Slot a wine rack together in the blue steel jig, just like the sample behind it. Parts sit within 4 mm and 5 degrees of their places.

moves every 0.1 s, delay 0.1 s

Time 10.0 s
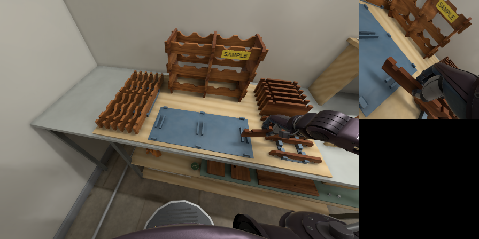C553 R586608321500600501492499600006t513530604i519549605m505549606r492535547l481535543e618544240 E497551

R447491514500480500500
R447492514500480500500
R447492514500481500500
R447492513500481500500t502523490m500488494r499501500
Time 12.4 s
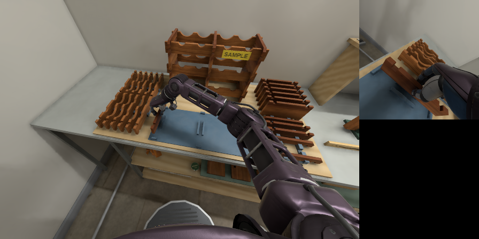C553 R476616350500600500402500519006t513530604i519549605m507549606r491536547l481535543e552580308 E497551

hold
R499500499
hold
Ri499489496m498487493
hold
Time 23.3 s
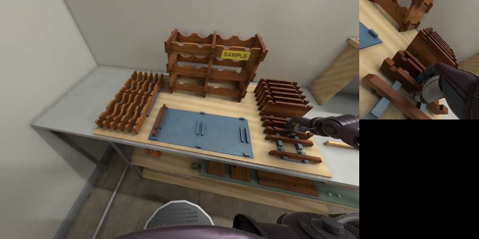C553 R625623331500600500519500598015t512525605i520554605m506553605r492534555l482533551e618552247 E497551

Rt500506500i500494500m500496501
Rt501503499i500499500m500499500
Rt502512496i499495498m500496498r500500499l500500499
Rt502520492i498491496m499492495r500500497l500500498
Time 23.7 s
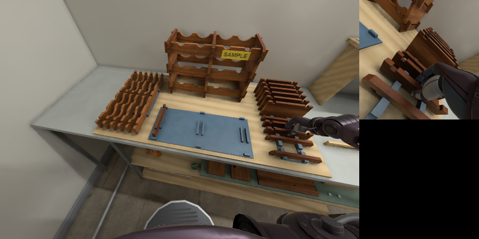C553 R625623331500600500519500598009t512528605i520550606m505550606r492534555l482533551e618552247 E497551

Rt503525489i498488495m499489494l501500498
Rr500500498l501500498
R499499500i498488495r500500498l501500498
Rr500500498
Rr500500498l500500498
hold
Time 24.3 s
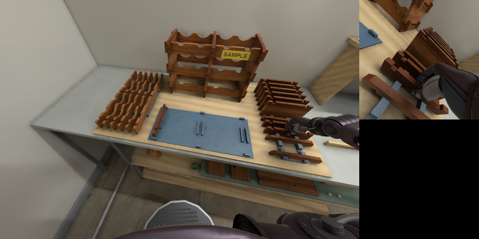C553 R625623331500600500519500598007t512531604i519550605m505550605r492534551l483533547e618552247 E497551

Rr500500498l500500498
R499498500
R499491500
R498481500r500501498l500501498
R493469500500498500500
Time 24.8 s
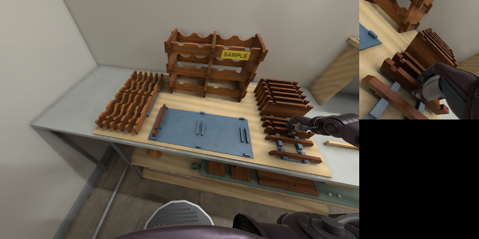C553 R625621331500600500519500598007t512531604i519550605m505550605r492534549l482533545e618552247 E497551

R485462501500496500500
R473460502500491500500
R463463503500485500500t503523490r499501500l500501500
R459472504500482500500
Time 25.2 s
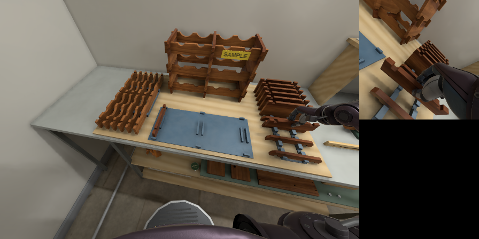C553 R617607332500600500510500599007t512531604i519550605m505550605r492535547l482534543e618547244 E497551

R459481504500480500500
R460488504500479500500
R460491504500479500500
R459495504500480501500
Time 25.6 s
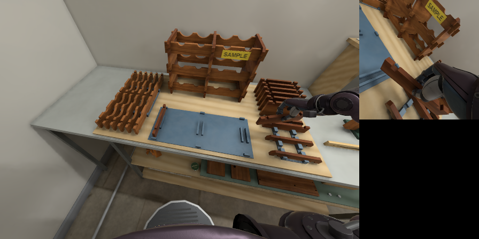C553 R602599333501600501482500598007t512531604i519550605m505550605r491535547l482535543e618547244 E497551

R458497504500480501500
R458500504500479500500
R459501504500479500500
R460503504500480500500
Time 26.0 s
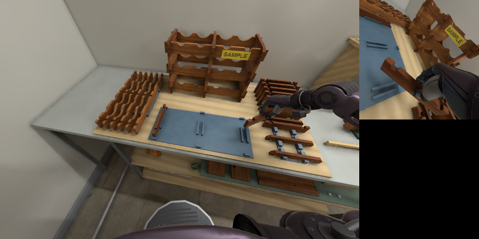C553 R585599335500600501455499589007t512531604i519550605m505550605r491535547l482535543e617552250 E497551

R459504504500480500500
R460506503500480500500e493516523
R460507503499480500500e491515525
R460508504499480500500e489515527
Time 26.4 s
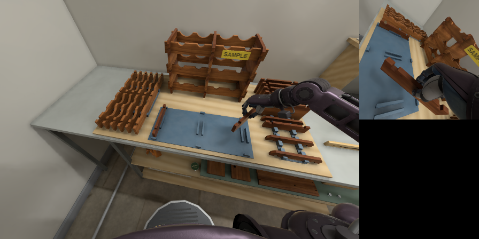C553 R569601336500600501432500573007t512531604i519550605m505550605r491535547l482535543e615560259 E497551

R460509504500480501500t502523490r500501499
R461510503500480501500
R461512503500480500500
R461512504500480500500
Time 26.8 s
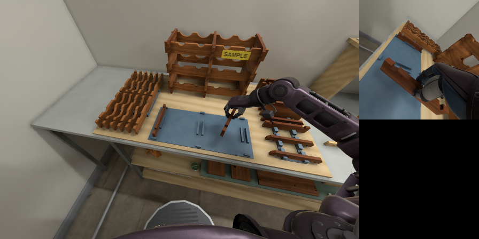C553 R553605337500600500414500550007t512531604i519550605m505550605r491536547l482535543e610566270 E497551

R461513504501481500500
R460514503500483500500
R461516502500486500500
R464515502500490500500
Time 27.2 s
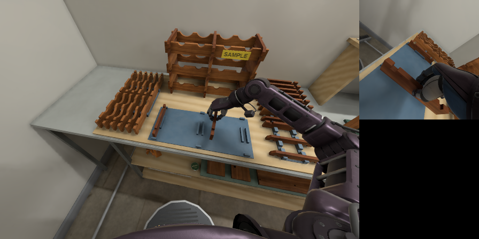C553 R537611339500600500404500526007t512531604i519550605m505550605r491536547l482535543e601574281 E497551

R471514502501494500500
R480510501
R487508500500499500500
R493505500
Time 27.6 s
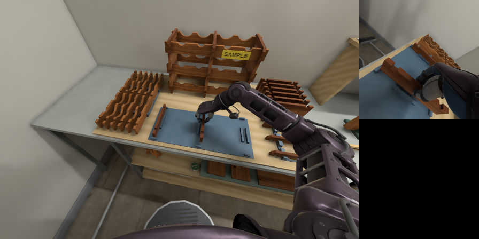C553 R527616340500600500402500519007t512531604i519550605m505550605r491536547l482535543e594579288 E497551

hold
hold
R499499499
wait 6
Rt502523490m500489494l501499503
hold
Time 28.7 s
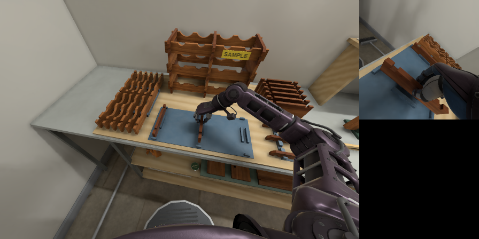C553 R526617340500600500402500519007t512531604i519550605m505550605r491536547l482535543e592579288 E497551

Rl501499502
Rl501499502
Rl501498501
Rl501498501
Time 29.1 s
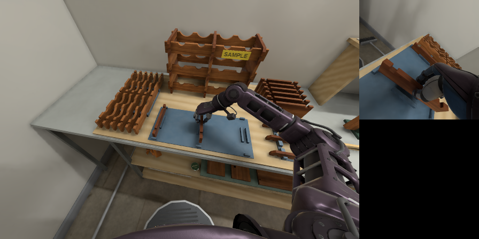C553 R526617340500600500402500519006t511531604i519549605m506550605r491536547l482534546e592579288 E497551

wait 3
R500503498500503500500
R501507497500506501500
R501508497500505501500
R500507498
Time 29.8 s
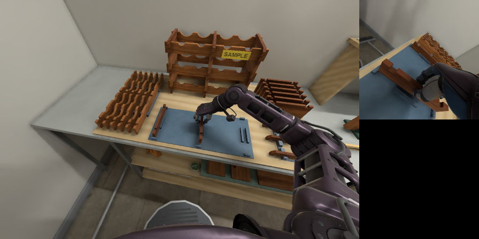C553 R526619339499600500403499523006t511531604i519549605m506550605r491536547l483532547e593580287 E497551

R499507499500501500500
R499508500
R499507500
R499507499
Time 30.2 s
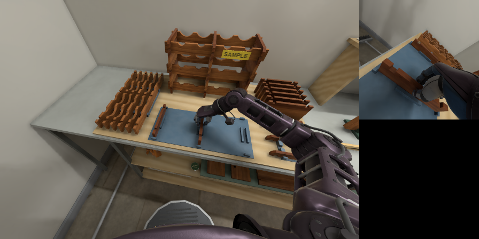C553 R526622339499600500403499525006t511531604i519549605m506550605r491536547l483532547e593581286 E497551

hold
hold
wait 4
Rt497492499i500505500m501505499l501499502
Rt498492499
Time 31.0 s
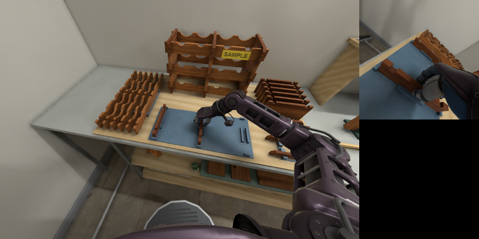C553 R526624339499600500403499525006t511531604i519549605m506550605r491536547l483532547e593582286 E497551

Rt499492499i499505500
Rt499492500i499505500m500505501l501499502
Rt499498500i500503500m498502501
Rt499501500i500501500m498500501l501499502
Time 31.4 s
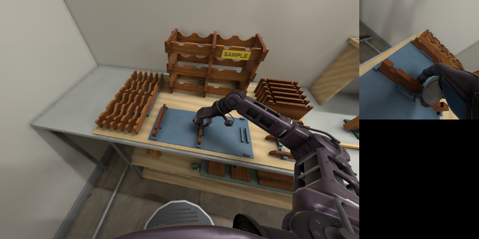C553 R526624339499600500403499525021t509522603i518555605m507556604r491536547l483530549e593582286 E497551

Rt500503501m498499501
Rm498499501
hold
hold
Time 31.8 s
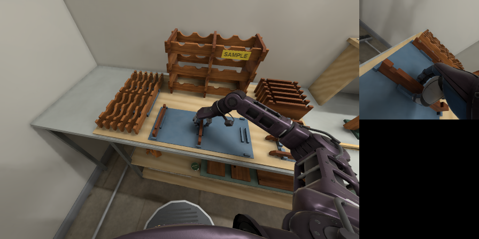C553 R526624339499600500403499525020t509523604i518556605m505556605r491536547l484529551e593582286 E497551

hold
R499492499t504502500i502498500m502498499r500498509l498504499
R501484499t504506499i501499500m501497499r500498508
R511477500500501500500t503501500i501498500m501498500r500499507
R524475500500503500500t502505499m500498500r500500502
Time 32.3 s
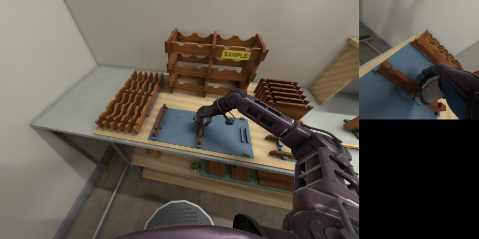C553 R527621339499600500403499525016t512526604i519555605m505554605r492534553l482532550e594581286 E497551

R538475499500508500500t501510497i500496499m500495498r500500498l501500498
R546477499499513500500t500498500i500499500m500501500r500500501l501500500e527478476
R546480499499517500500m500502501
R541483499500519499500l500500501
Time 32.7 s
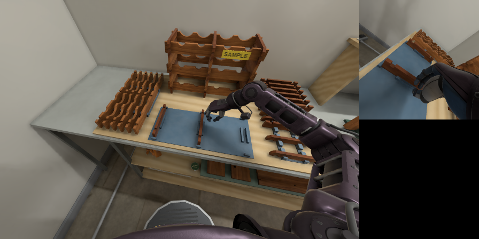C553 R540611339499600500406499535007t513532603i520552604m505551604r492534554l482533549e602574280 E497551

R538486499500520499500t500497501
R538487500500520500500
R538488500500520500500
R538489500500519500500
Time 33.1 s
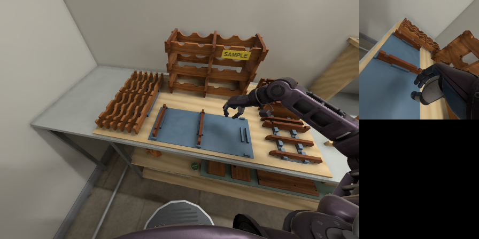C553 R557605339499600500419499559015t513525604i520553605m505553605r492534556l482533550e610567270 E497551

R538489500500519499500
R539490500500520499500
R539492499500520499500
R539493499500520500500
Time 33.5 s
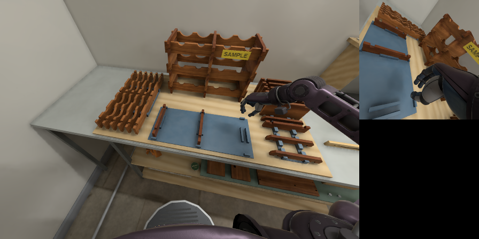C553 R573601340499600500439499579015t513525604i520553605m505553605r492534556l482533550e614561261 E497551

R539494500500520500500
R539495500500520499500
R539497500500519499500
R540498500500520499500
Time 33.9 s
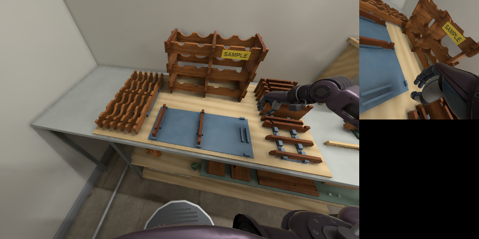C553 R589598340499600500463500593015t513525604i520553605m505553605r492534556l482533550e616556255 E497551

R540500500500520500500
R540503499500520499500
R539507499500519499500
R538510500500518499500
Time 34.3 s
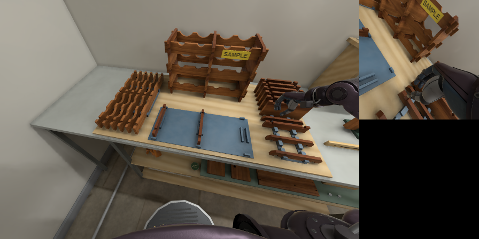C553 R606598340499600500491500600015t513525604i520553605m505553605r492534556l482533550e617553251 E497551

R537516500500516500500
R533522500500514500500
R525525500500509499500
R516524500500505499500
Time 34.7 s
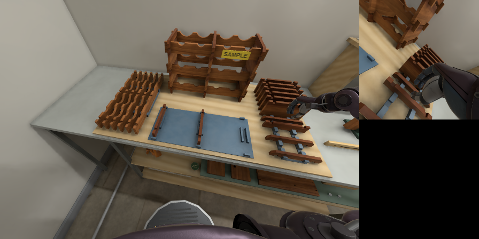C553 R622605340499600500514500599015t513525604i520553605m505553605r492534556l482533550e617553250 E497551

R508518499500502499500
R503513499
R500507500
R499503500
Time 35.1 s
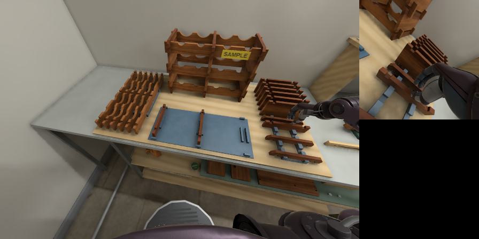C553 R627613340500600500518500598015t513525604i520553605m505553605r492534556l482533550e617555252 E497551

hold
hold
R499507500500501500500
R499515500
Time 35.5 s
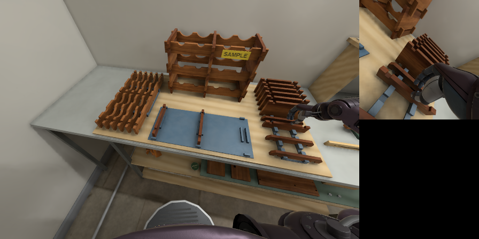C553 R627614340500600500518500598015t513525604i520553605m505553605r492534556l482533550e617556252 E497551

R499518500
R499516500501500500500
R498514500
R498513499
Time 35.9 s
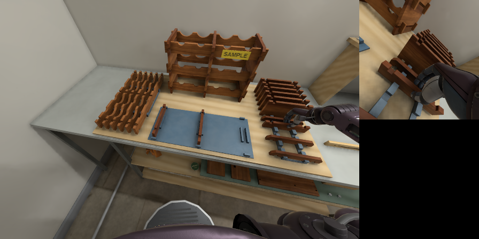C553 R627621340500600501519499598015t513525604i520553605m505553605r492534556l482533550e616558253 E497551

R499508499
hold
hold
hold
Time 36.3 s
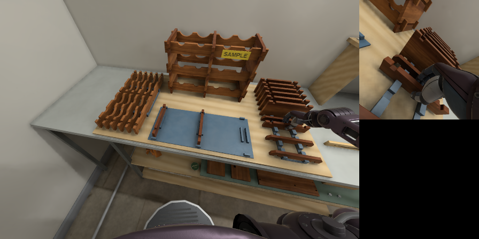C553 R627624340500600501519499598015t513525604i520553605m505553605r492534556l482533550e616559253 E497551

Rt500505500i500497500m500495500
hold
Rt500505500i500496500m500495500
Rt500500499i500496501m500499500
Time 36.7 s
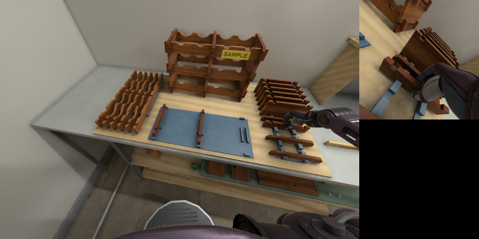C553 R627624340500600501519499598010t513528605i520551605m505550606r492534556l482533550e616559253 E497551

Rt500500499i500498500
Rt501510497i499497498m500495497r500500499
Rt502520493i499494496m500490495r500500497l500500498
Rt503525490i498490496m499488494
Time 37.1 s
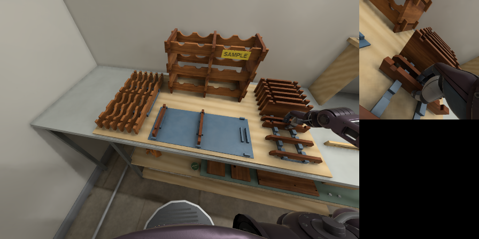C553 R627624340500600501519499598008t513528604i520549605m505549605r492534555l482533550e616559253 E497551

Rl501500498
Ri498489496m499488494r500500498l501501498
Rr500500498
Rr500500498l500500498
hold
R499498500r500500498l500500498
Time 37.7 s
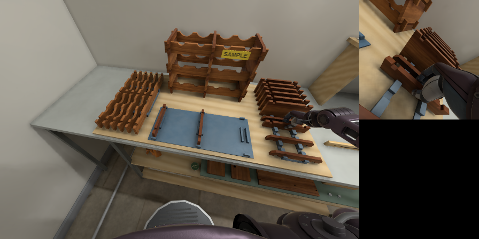C553 R627624340500600501519499598007t513530604i519549605m506549605r492534551l482534546e616559253 E497551

R499491500
R498482500
R494471499500497500500r500501498l500501498
R490465498500494500500
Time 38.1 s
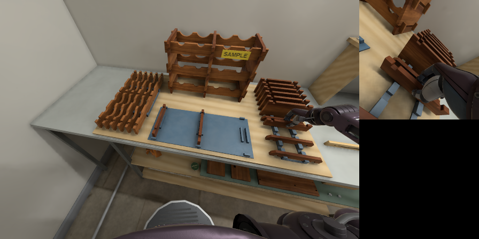C553 R626619340500600501519499598007t513530604i519549605m506549605r492534549l482534544e616558253 E497551

R485466497500488500500
R481471496500483500500
R480478496500481500500t502522491r500501499
R480483496500481500500
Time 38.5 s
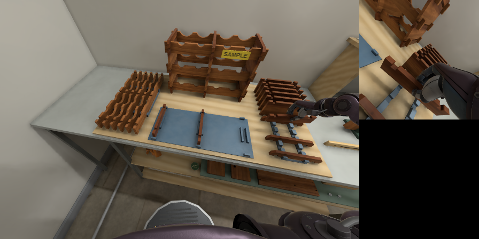C553 R620607339500600501501499600007t513530604i519549605m506549605r492535548l482535543e617553250 E497551

R479486497500480500500
R478488496500480500500
R478490496499481500500
R478492495499481500500
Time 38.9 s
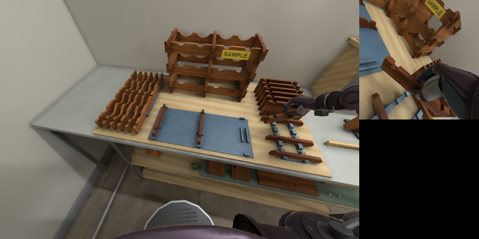C553 R612602337500600501473499596007t513530604i519549605m506549605r492536547l482535543e617552249 E497551

R476494496500481501500
R475496496500481501500
R476498496500481500500
R476499495500480500500
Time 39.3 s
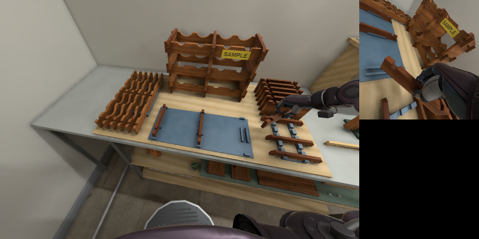C553 R603600335500600501448499586007t513530604i519549605m506549605r492536547l482535543e617552250 E497551

R476501495500480500500
R476503495499481500500
R476505495499481500500
R476506496500481500500
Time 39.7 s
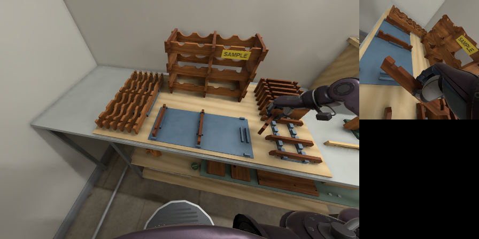C553 R594600333500600500427500568007t513530604i519549605m506549605r492536547l482535543e617555253 E497551

R477507496500481500500e498505511
R479509496500481500500e496508512
R480511496500481500500e496509512
R481514496499482500500
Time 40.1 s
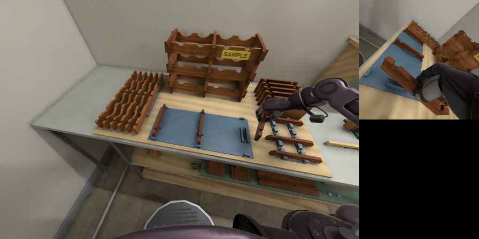C553 R585604332500600501411500546007t513530604i519549605m506549605r492536547l482535543e615558257 E497551

R482515496500484500500
R484517496500486500500
R486519497500488500500
R490519498500492500500
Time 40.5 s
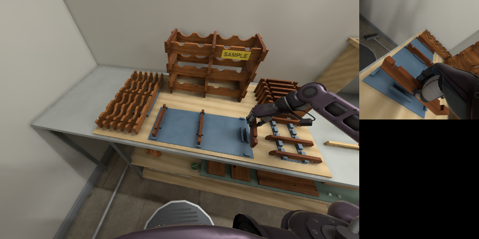C553 R578611330500600500403500525007t513530604i519549605m506549605r492536547l482535543e613563262 E497551

R493517498500495500500
R496513499
R498507500
hold
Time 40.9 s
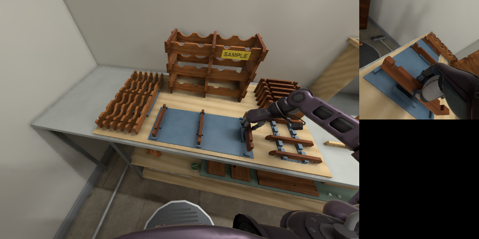C553 R576617330500600500402500519007t513530604i519549605m506549605r492536547l482535543e612566264 E497551

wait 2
Rl501499503
hold
Rl501499503
Rl501499502
